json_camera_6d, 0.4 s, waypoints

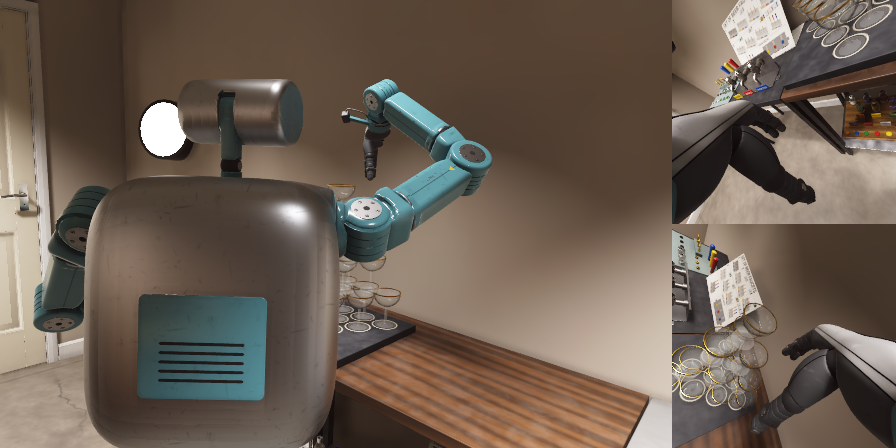R 92 -135 1259, -4 98 17, 5 -17 98, 95, tips 15 -9 124, 21 99 126, 4 103 126. L -329 264 1160, -4 99 16, 4 16 -99, 88, tips 15 5 124, 21 -98 125, 4 -98 125. Base. Camera 555, 4 -99 -16
{"right": {"position": [0.092, -0.135, 1.259], "rotation": [-0.998, -0.050, 0.044, 0.052, -0.172, 0.984], "gripper": 0.095, "thumb": [0.015, -0.009, 0.124], "index": [0.021, 0.099, 0.126], "middle": [0.004, 0.103, 0.126]}, "left": {"position": [-0.329, 0.264, 1.160], "rotation": [0.998, 0.036, 0.045, 0.039, 0.164, -0.986], "gripper": 0.088, "thumb": [0.015, 0.005, 0.124], "index": [0.021, -0.098, 0.125], "middle": [0.004, -0.098, 0.125]}, "base": [0.000, 0.000, 0.000]}

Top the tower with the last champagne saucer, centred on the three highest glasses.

{"right": {"position": [0.092, -0.127, 1.256], "rotation": [-0.998, -0.050, 0.043, 0.051, -0.164, 0.985], "gripper": 0.096, "thumb": [0.015, -0.009, 0.124], "index": [0.021, 0.103, 0.125], "middle": [0.004, 0.104, 0.126]}, "left": {"position": [-0.329, 0.264, 1.161], "rotation": [0.998, 0.037, 0.045, 0.039, 0.164, -0.986], "gripper": 0.088, "thumb": [0.015, 0.005, 0.124], "index": [0.021, -0.098, 0.125], "middle": [0.004, -0.098, 0.125]}, "base": [0.000, 0.000, 0.000]}
